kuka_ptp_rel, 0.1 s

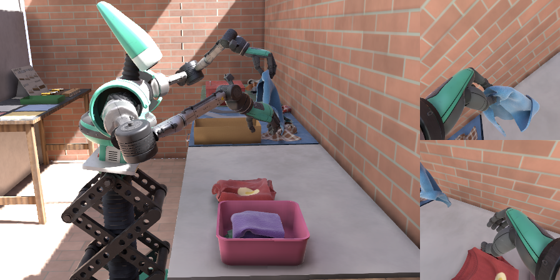R joints 73 74 -51 119 84 -52 48, 520 -176 263, 7 54 -84, 99 9 14, 40, tips 15 19 124, 21 74 125, 4 75 125, -13 75 121, -28 77 109. L joints 108 48 -66 103 63 -79 45, 588 145 400, 33 -5 -94, -93 14 -33, 6, tips 14 -34 125, 21 -54 127, 9 -55 128, -13 -48 122, -28 -49 109. Torso joints 223. Base. Camera 348 -1544 600, 0 96 -27, 100 0 -2

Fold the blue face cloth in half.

R: GRIP(40.2)
L: GRIP(0.2)
